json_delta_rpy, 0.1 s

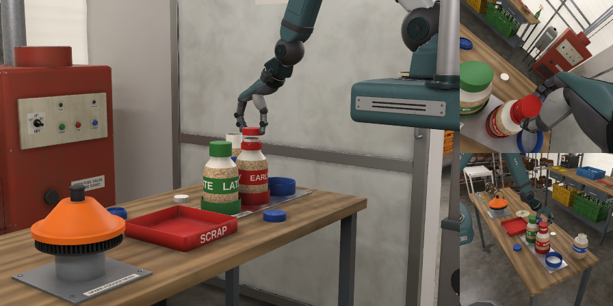R 544 -2 209, 0 0 -100, 100 -3 0, 51, tips 15 10 124, 21 76 125, 4 75 125. Camera -489 1267 430, 65 -74 -17, -75 -66 0

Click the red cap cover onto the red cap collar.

{"arm": {"position": {"x": 1.0, "y": 0.6, "z": 0.0}, "grip": 0.38, "thumb": {"thumb_x": 0.1, "thumb_y": 2.9, "thumb_z": -0.6}, "index": {"index_x": 0.3, "index_y": -1.4, "index_z": -0.6}, "middle": {"middle_x": 0.3, "middle_y": -1.0, "middle_z": -0.2}}}
